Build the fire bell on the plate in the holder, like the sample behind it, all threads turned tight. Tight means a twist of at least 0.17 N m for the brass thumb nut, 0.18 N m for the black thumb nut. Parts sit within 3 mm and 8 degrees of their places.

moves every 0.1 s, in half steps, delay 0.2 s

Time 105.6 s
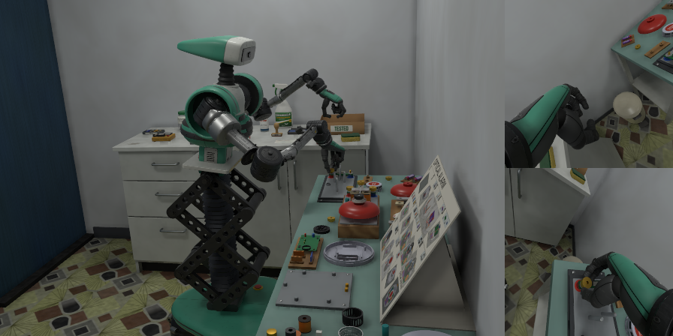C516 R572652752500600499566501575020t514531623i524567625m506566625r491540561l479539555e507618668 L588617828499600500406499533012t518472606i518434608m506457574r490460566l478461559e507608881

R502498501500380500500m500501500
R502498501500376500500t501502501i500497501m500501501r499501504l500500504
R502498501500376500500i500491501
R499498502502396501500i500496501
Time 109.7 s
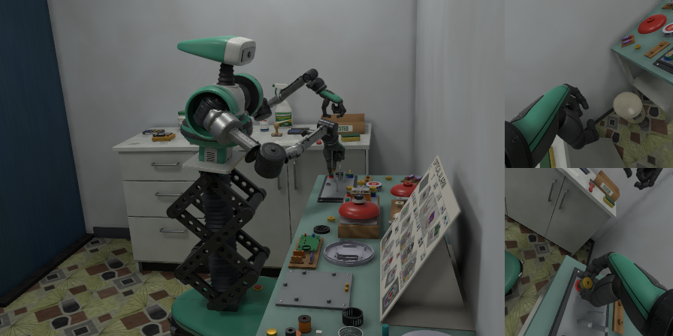C516 R573652752500600498514502599023t515530625i524568626m507569625r491540562l479539557e514615673 L588617828499600500406499533012t518472606i518434608m506457574r490460566l478461559e507608881

R499498502502422501500t499502499i500498500m500500499
R499498502500472500500t499508497i499496499m500498499r500500499l500500499
R498498499500538500500t499514495i499494498m500497498r500500497l501500497
R497498501499592502500t499514495m500495498
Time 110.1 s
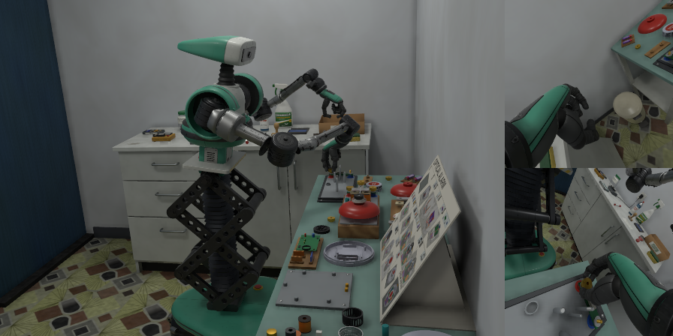C516 R573652752500600500449500586020t516531625i524566626m507566625r490540566l478539559e522610685 L589617828499600500406499533012t518472606i518434608m506457574r490460566l478461559e507608881

R497498501500620500500t499511497m500496499r500500497l501501497
R499498502500624500500t501509498i500497500r500500497l501501498
R499498502501620498500t501510497i499497499l501501498e445528456
R502498501503614499500t501509497i499497499r500500498l500500498e456536483
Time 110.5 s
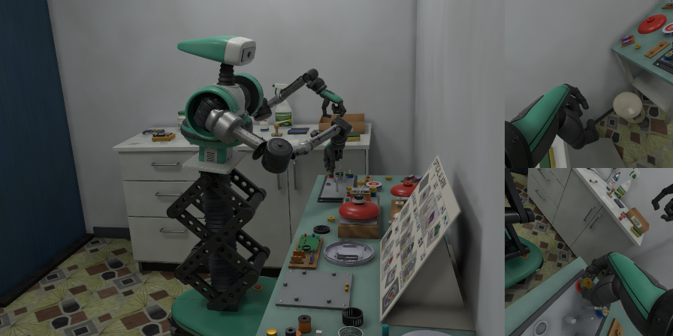C516 R573653752499600499498501600017t515533624i524564625m507566625r490540562l479539556e514615675 L588617828499600500406499533012t518472606i518434608m506457574r490460566l478461559e507608881

R502496501503580499500t500503499i500499499m500498499r500500501l500499500
Rt499500500i500501500m500501500l500500501
R503498499497470501500t500499500i500502500m500502500
R501500498497416501500t500499500i500502500m500503500
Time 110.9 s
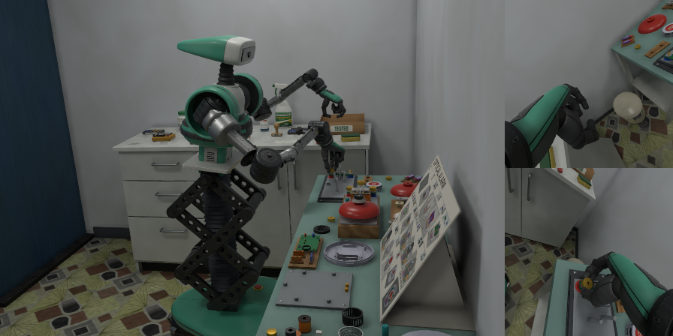C516 R572652752500600500567500575018t515532624i524564625m507566625r490540560l479540554e506621669 L588617828499600500406499533012t518472606i518434608m506457574r490460566l478461559e507608881

R501500498500386500500t500498499i500503500m500503500
R501500498502376501500t500501500i500502501m499498500r500500505l500499504
R502500501502374501500t500499500i500502501m499495500
R501498503500376500500
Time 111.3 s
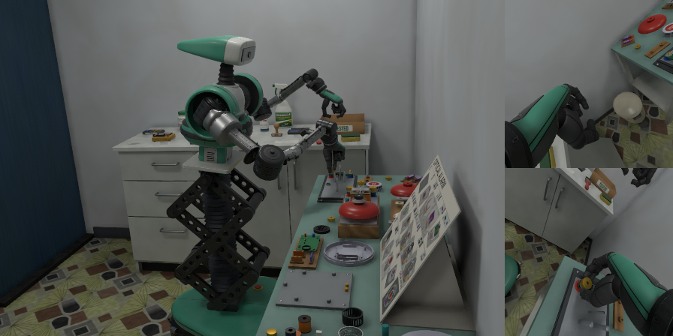C516 R573652752500600499529501596023t515530624i524567625m507569625r490540562l479540556e510617671 L588617828499600500406499533012t518472606i518434608m506457574r490460566l478461559e507608881

R499498502500412500500t500501500i500499500m500500499
Rt501506499i499496499m500499499r500500499
R498500499500528500500t501511497i499494498m500497498r500500497l501500497
R498500499500584500500t501507498i500496499m500498499
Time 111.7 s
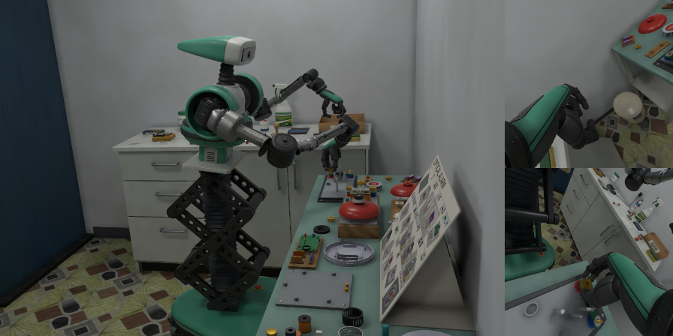C516 R573652752500600500449500586022t515530624i524568626m506566625r490540566l478539559e522611685 L589617828499600500406499533012t518472606i518434608m506457574r491460566l478461559e507608881

R498500499500616500500t501507498m500498500r500500497
R497498501502624501500t502507498i500497500r500500497l501501497
R497498501503624499500t502508498i499496499m500496499r500500497
R497498501503620499500t502509498i499495499r500500497
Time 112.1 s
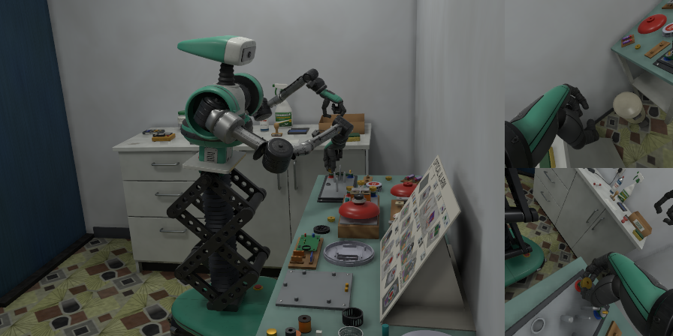C516 R573652752500600499493501600018t514532624i524566625m506565624r490540563l479539557e515615676 L588617828499600500406499533012t518472606i518434608m506457574r491460566l478461559e507608881

R499498502501586498500t502510497m500495498r500500497l500500498
R501498503501542498500i499494498l500500498
Rt503511497m500494498r500501497l500500498
Rl500501498
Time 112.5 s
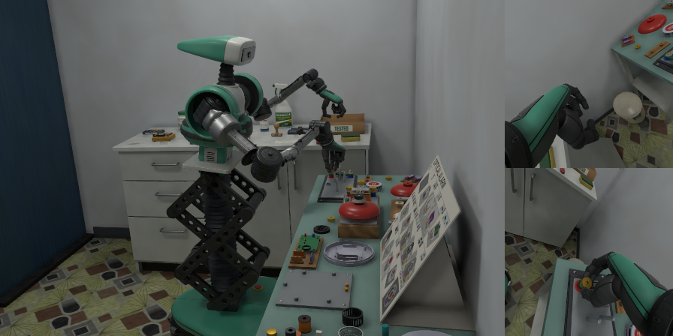C516 R573652752500600499568501574017t514533624i524565625m506565624r490540559l479540553e506620669 L588617828499600500406499533012t518472606i518434608m506457574r491460566l478461559e507608881

Rt503510497i499495499m500496499
Rt501505499i500498500m500499500r500500501l500500501
R498498499500502500500t499500500i500501500m500501500r500499501
R498500499500470500500t499499500m500501500
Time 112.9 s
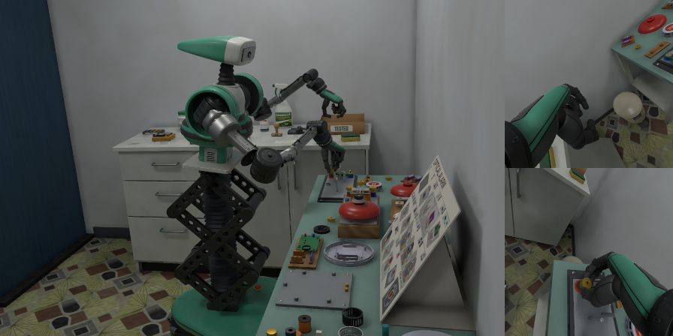C516 R573652752500600500569501572017t515532624i524565625m506564624r490541557l478541551e506620669 L588617828499600500406499533012t518472606i518434608m506457574r491460566l478461559e507608881

R498502499499424502500t500498500i500502500m500502500
R500500500500392500500t500498500i500502500m500502500
R500498500500380500500t501499500i500501500m500501500r500500502l500499502
R502498501500376500500t501504500i500496500r500501508l501499507
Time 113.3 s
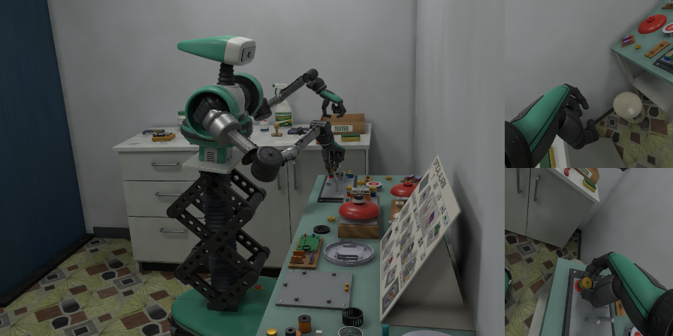C516 R573653752499600499542502591021t514530624i524567625m506567625r490540558l478540553e510617670 L588617828499600500406499533012t518472606i518434608m506457574r490460566l478461559e507608881

R502498501500374500500i500496500
R499498502502404501500i500496500
R499498502502450501500t500498500i500496500l500500501
R500500500500514500500i500496500m500501500
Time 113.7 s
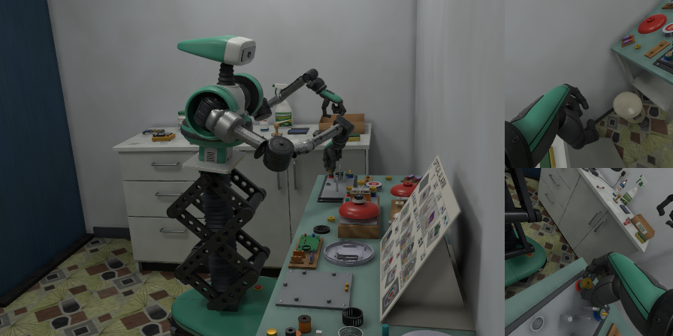C516 R573652752500600499459501591019t516532624i524565625m506567625r490540565l479539559e521611684 L588617828499600500406499533012t518472606i518434608m506457574r490460566l478461559e507608881

R498500499498574499500t499501499i500498500
R499500497498612499500t499507499i499500500m500498500r500500499
R498500499501622498500t500510498i499498499m500496499r500500497l500500497
R500500500501622498500t501509498i499496499l501500497
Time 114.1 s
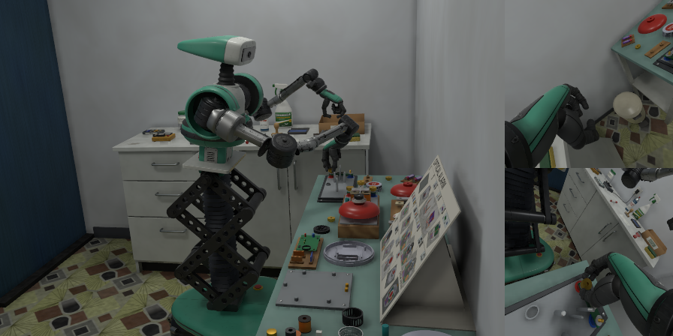C516 R573652752499600499479501598020t515530624i524562625m506568625r490541566l479539560e516615677 L588617828499600500406499533012t518472606i518434608m506457574r490460566l478461559e507608881

R499500502501620498500t500509497i499494498m500495498r500500497e452532471
R502498501503596499500t500504499i499497499m500498499r499500500l501500500
R503498499503554499500t500499500i500501500m500500501r500500502l499500502
R503498499500496500500t501499500m500501500r500500502
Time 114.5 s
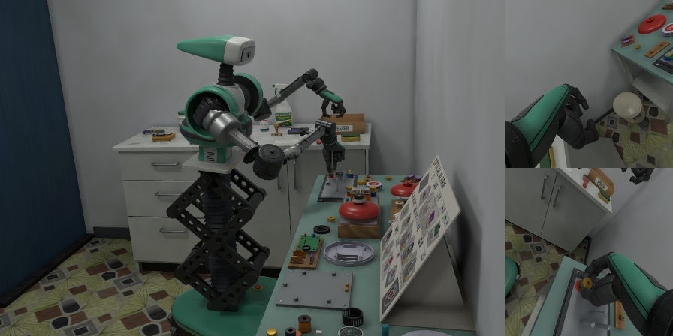C516 R572652752500600499551501586017t515533624i525563625m506567625r491540563l479539557e507619669 L588617828499600500406499533012t518472606i518434608m506457574r490460566l478461559e507608881

R501500498497436501500t500499500i500502500m500502500
R501502498497396501500t500498500i500503500m500503500
R503500499500378500500t500497500i500503500m500504500
R502498501502374501500t499504500i499499500m500495500r500500501l501500501
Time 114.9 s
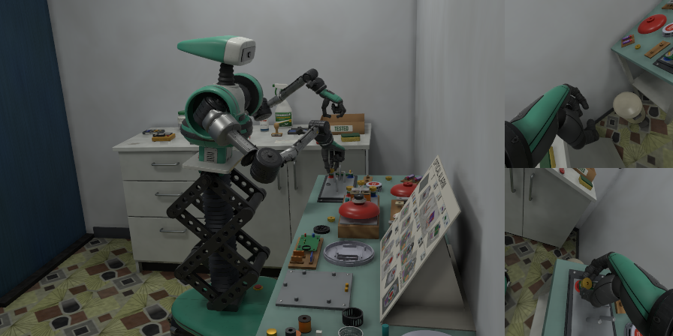C516 R572652752500600499555501584020t516531624i525565625m506568625r490540565l478539559e507619669 L588617828499600500406499533012t518472606i518434608m506457574r491460566l478461559e507608881

R502498501502374501500i499499500m500491500
R499498502502396501500m500490500
R499498502502440501500t500504499i500497499m500500499
R500498500500500500500t500510497i499495499m500500498r500500498l500500498
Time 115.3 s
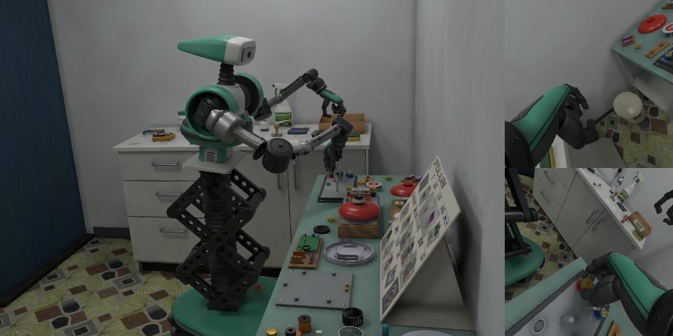C516 R573652752500600499472501596019t515532625i524566626m506566626r490540565l479539559e518614680 L588617828499600500406499533012t518472606i518434608m506457574r491460566l478461559e507608881

R498500499498562499500r500500497
R498500499500606500500m500498499l501500497
R497498501500624500500t500507497m500498499r500500497l501501497
R499498502500624500500t501508497i500496499m500497499r500500497
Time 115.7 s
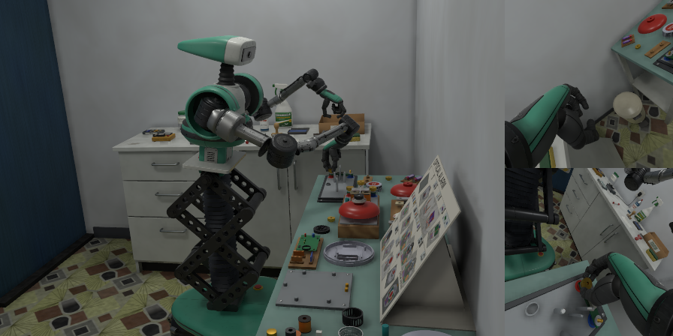C516 R573652752500600499474501597017t515533624i523564625m506567625r490540563l479539558e516615678 L589617828499600500406499533012t518472606i518434608m506457574r491460566l478461559e507608881

R499498502502620501500t501509497i499495498m500496498l500500498
R502498501503602499500t501506499i500497499m500497499l500500499
R502498501501562498500t500501500i499500500m500499500r500500501l500500501
R503498499501508498500t500499500i500501500m500501500
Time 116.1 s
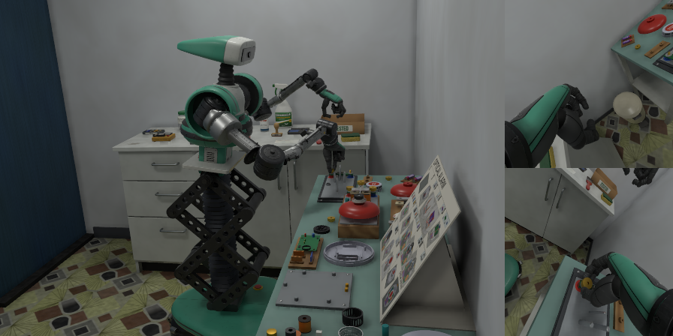C516 R572653752499600499556501583017t515533624i524564625m506567625r491540560l479540555e506619669 L588617828499600500406499533012t518472606i518434608m506457574r490460566l478461559e507608881

R501500498500446500500t500499500i500502500m500502500
R502500497499404502500t500499500i500503500m500503500
R503500499499382502500t500498500i500503500m500504500
R502498501500376500500t500499500i500501500m500497500r499500504l500499504
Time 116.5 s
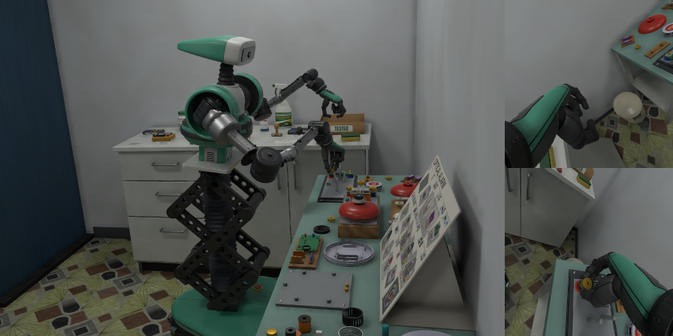C516 R572653752500600499557501582020t515531624i524565625m506567625r491540562l479540556e507619669 L588617828499600500406499533012t518472606i518434608m506457574r490460566l478461559e507608881

R501498503502374501500i500501500m500490500
R499498502502388501500t500504499i500499500m500499500
R499498502502430501500t501510498i500496499m500500499r500500499l500501499
R498498499500486500500t501514496i499494499m500500498r500500497l501500497
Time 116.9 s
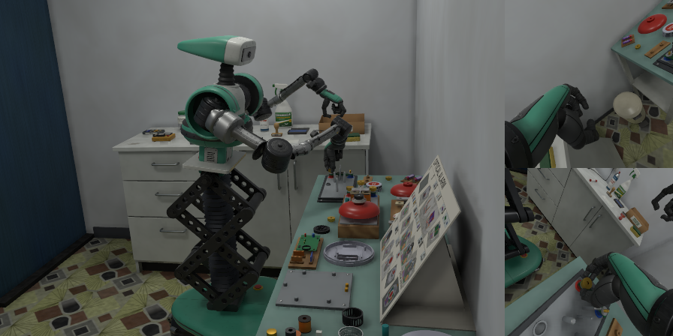C516 R573652752500600499467500594022t515529624i524568625m506565625r490540565l479539559e520612683 L588617828499600500406499533012t518472606i518434608m506457574r490460566l478461559e507608881

R498498499500552500500l501500497
R497500501500598500500i499496499m500497499r500500497l501501497
R497498501500622500500r500500497l501501497
R499498502501624498500t502510497
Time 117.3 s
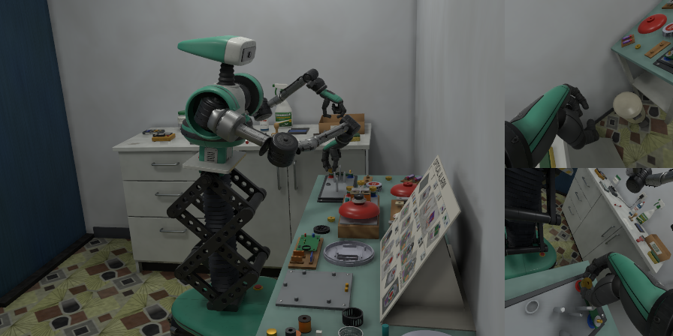C516 R573652752499600499461500592018t515533624i523565625m506566624r490540563l479539557e520612682 L589617828499600500406499533012t518472606i518434608m506457574r490460566l478461559e507608881

R498498503501622498500t502511497i499495499r500501497l500500498
R501498503503610499500l500500498
R501498503503568499500r500501497l500500498
R502498501l500501498
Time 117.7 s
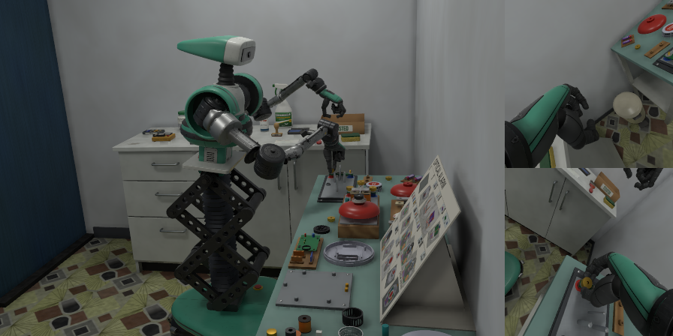C516 R572652752500600499553501585018t515533624i523565625m506566624r490541559l479540554e507619668 L588617828499600500406499533012t518472606i518434608m506457574r490460566l478461559e507608881

R502498501500504500500
Rr500501499
hold
R503498499499500502500t501508498i500497499m500498499
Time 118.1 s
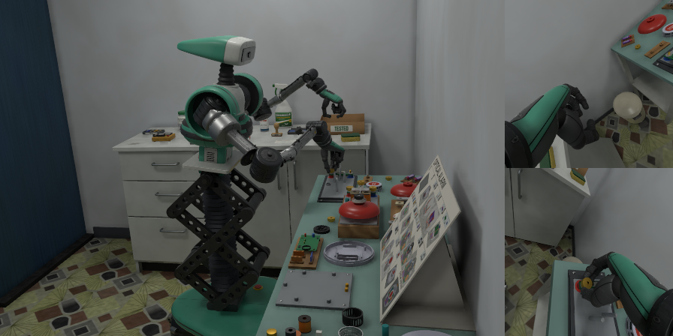C516 R572652752500600500569500573018t515532624i523565625m506566624r490541557l478541552e506619668 L588617828499600500406499533012t518472606i518434608m506457574r490460566l478461559e507608881

R503498499499502502500t500502500i500499500m500499500
R503500499497494501500t500499500i500501500m500501500r500499500
R500500500497452501500t500499500i500502500m500502500
R501502498499408502500t500499500i500502500m500503500
R501500498500384500500t500498500i500502500
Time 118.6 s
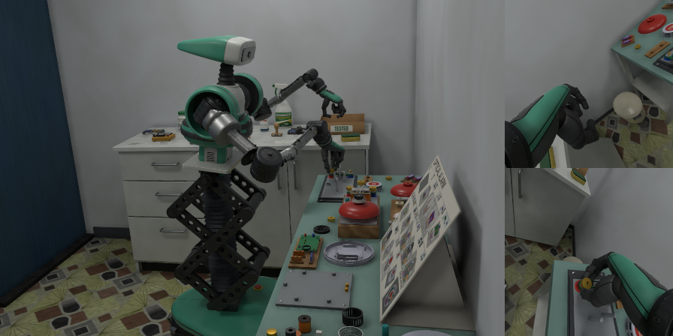C516 R573652752500600499566501575021t515530624i523566625m506566624r490541557l478541551e506619668 L588617828499600500406499533012t518472606i518434608m506457574r491460566l478461559e507608881

R501500498502378501500t500502500i500498500m500499501r500499509l501498508
R502498501502376501500t500504500i500496500m500492501
R501498503502382501500m500491501
R499498502500420500500t500501500i500501500m500501500l500500502
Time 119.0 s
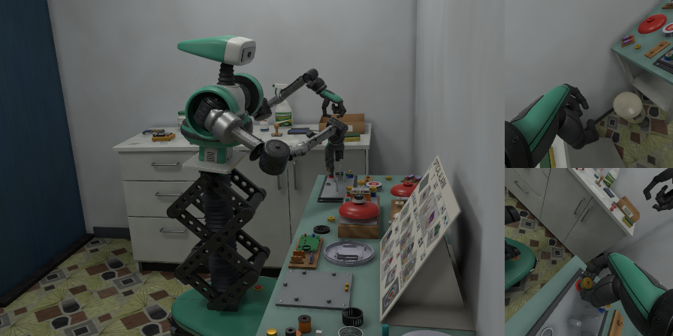C516 R573653752500600499481501598020t515531624i524566625m506567625r490540563l479539557e517613677 L588617828499600500406499533012t518472606i518434608m506457574r490460566l478461559e507608881

R498498499500472500500t500506498i500499500m500501499
R497500498500540500500t501512496i499497499m500499498r500500497l500500498
R498500499500592500500t501514496i499495499m500495498
R498500499500618500500r500500497l501500497e439524419
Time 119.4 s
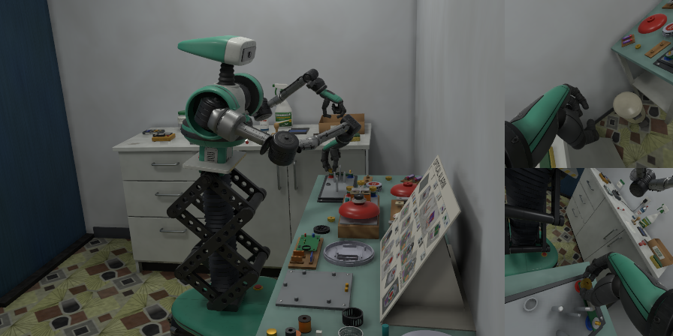C516 R573652752500600499458500591019t515532624i524565625m506566625r490540565l479539559e520612683 L589617828499600500406499533012t518472606i518434608m506457574r491460566l478461559e507608881

R497498501500624500500i499494499m500494498r500500497l501501497
R496498502500622500500e443530455
R499498502503616499500t502509497i499495498m500495498l500500498e453542483
R500498500503580499500t501504499i500498499m500498499r500500501l500499501
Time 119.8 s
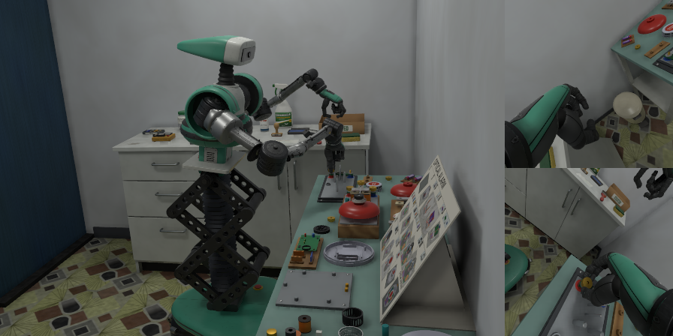C516 R572653752499600498539502592017t514533624i523565625m506566625r490540561l479540555e509617669 L588617828499600500406499533012t518472606i518434608m506457574r490460566l478461559e507608881

R500498500501534498500t501500500i500501500m500501500
R500498500498470499500t500499500i500502500m500502500
R501500498498416499500t500499500i500502500m500502500
R503500499500386500500t500498500i500503500m500503500
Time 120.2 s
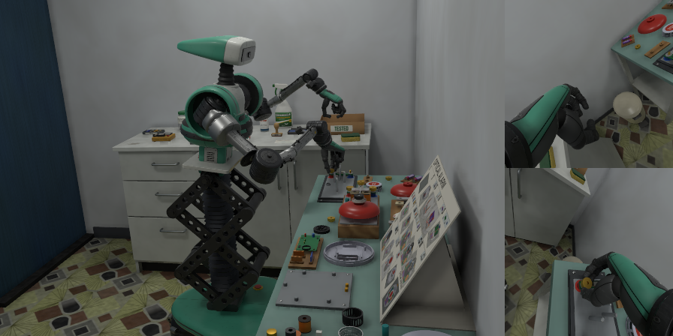C516 R572653752500600500568500574020t514532624i524566625m507567625r491540562l479539556e506621669 L588617828499600500406499533012t518472606i518434608m506457574r490460566l478461559e507608881

R502498501502378501500t500501500i500499500m499500500r500500504l500500504
R501498503502376501500t500503500i500495500m499500500
R501498503500378500500i500495500m500499500
R499498502500412500500t500499500i500495500m501500500
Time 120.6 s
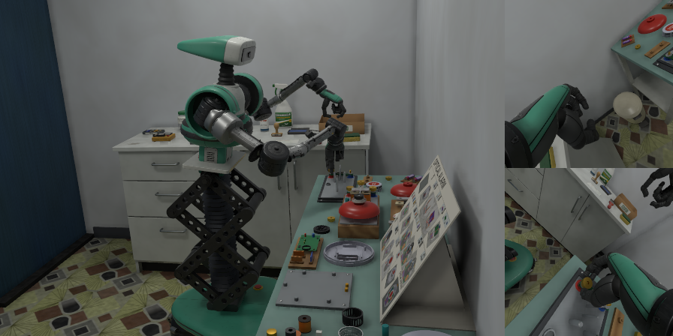C516 R573653752500600499496501600022t515531624i524568625m506569625r491540564l479539558e513616673 L588617828499600500406499533012t518472606i518434608m506457574r490460566l478461559e507608881

Ri500495500
R500500500499526502500t499505499i500499500m500498500l500500499
R499500497499582502500t500512497i499498499m500496499r500501498l500500498
R499500497500616500500t501517495i499496498m499494498r500500497l501500497
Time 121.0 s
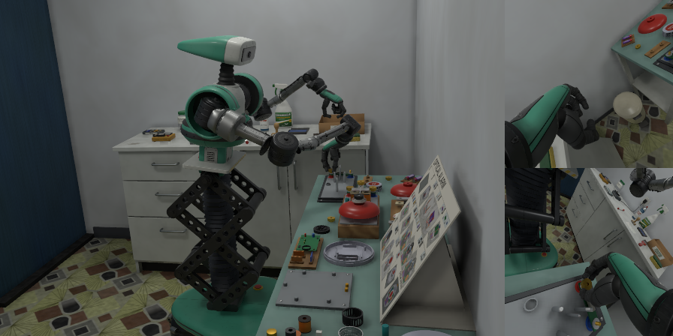C516 R573652752500600500456500590021t516530625i524562626m507568625r490540566l479539560e521612684 L589617828499600500406499533012t518472606i518434608m506457574r491460566l478461559e507608881

R497498501501624498500t502514496i499494498
R499498502501622498500i499492498m500494498r500500497l501501497
R499498502500618500500t502510497i498493498m500495498l500500498
R501498503503588499500t501505499i499497499m500498499r500500499l500500499
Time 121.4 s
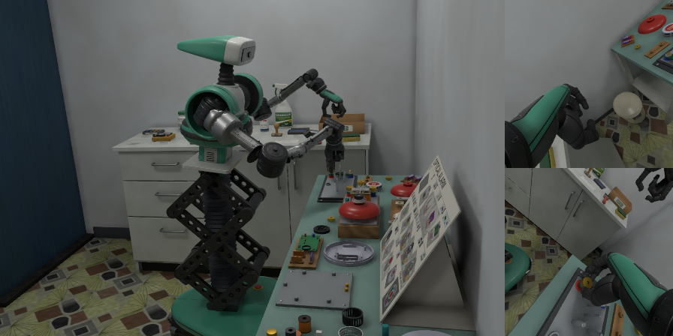C516 R572653752500600499536501593016t515534624i524564625m506567625r491540563l479539557e509618670 L588617828499600500406499533012t518472606i518434608m506457574r491460566l478461559e507608881

R502498501503544499500t500500499i500501500m500501500r500500502l500500502
R501498498500482500500t500499500i500502500l500500502
R501498498497426501500i500503500m500502500
R503500499499390502500t500499500i500503500m500503500
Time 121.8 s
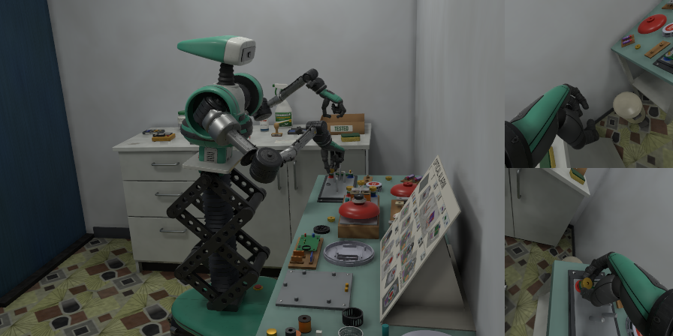C516 R572653752500600500565500576020t515532624i524565626m506568625r491540563l479539557e506619668 L588617828499600500406499533012t518472606i518434608m506457574r491460566l478461559e507608881

R503500499500378500500i500501500m500501500r500500502l500500502
R502500501502374501500i500495500m500494501r499500503
R499498502502374501500m500490500
R499498502502404501500t500499500i499494500m500495500
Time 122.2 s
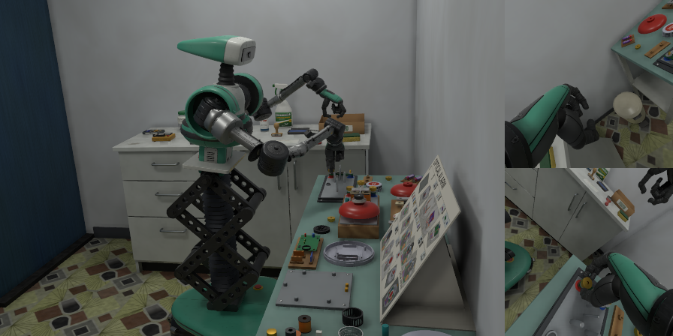C516 R573653752500600499490501599021t515531624i524566626m506568625r490540565l479539559e515614676 L589617828499600500406499533012t518472606i518434608m506457574r491460566l478461559e507608881

R500498500500450500500t500503499i499498499m500500499
R498498499500514500500t500510498i499498499m500500499r500500498l500500499
R498498499500574500500t500514496i499496498m500498498r500500497l501500497
R498498499500610500500t501512497m500496498
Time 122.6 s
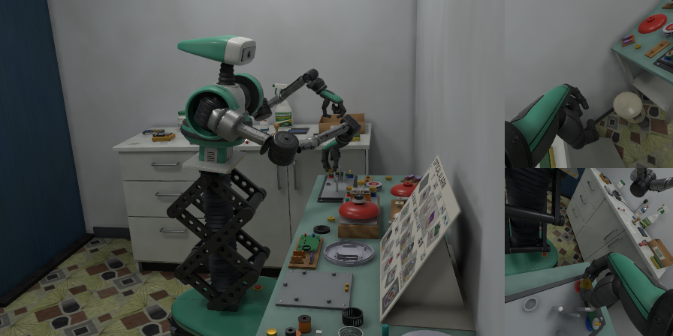C516 R573652752500600500449500586020t515529624i524563626m506564625r490540566l479539559e522611685 L589617828499600500406499533012t518472606i518434608m506457574r490460566l478461559e507608881

R498498499500622500500i499495499m500494498r500500497l501501497
R499498502500624500500t502511497i499494499m500493498r500500497
R499498502503622499500i499493498l500500498e452532471
R502498501503594499500r500500497l500500498
